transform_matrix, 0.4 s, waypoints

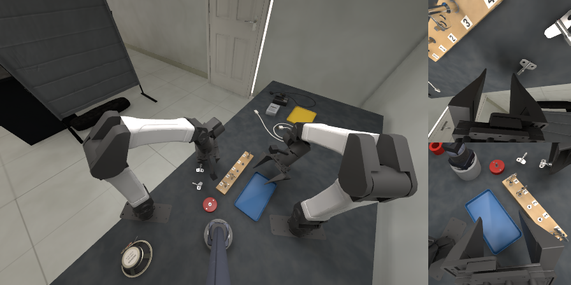R 211 -153 116, -32 61 -72, 86 51 5, 75. L 284 59 55, 32 -10 -94, -20 97 -17, 52. Camera -83 7 641, 64 6 -76, 9 -100 0
right matrix: -0.399 0.858 -0.322 0.211 0.603 0.511 0.613 -0.153 0.691 0.050 -0.721 0.116; gripper: 0.075
left matrix: -0.926 -0.197 0.322 0.284 -0.240 0.966 -0.097 0.059 -0.292 -0.167 -0.942 0.055; gripper: 0.052

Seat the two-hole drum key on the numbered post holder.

right matrix: -0.399 0.858 -0.324 0.211 0.603 0.511 0.613 -0.153 0.691 0.049 -0.721 0.116
left matrix: -0.761 0.020 0.649 0.261 0.014 1.000 -0.015 0.113 -0.649 -0.003 -0.761 0.039
